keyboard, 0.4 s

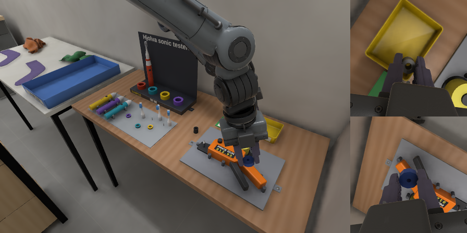R 166 415 322, 27 96 -12, -96 27 3, 28. L 298 518 609, 45 89 -10, -24 1 -97, 20. Base. Camera 606, -3 64 77, 100 4 0

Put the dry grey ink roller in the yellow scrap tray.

R> x10 L> d26 f16 w11 k1 q5 l1 x3
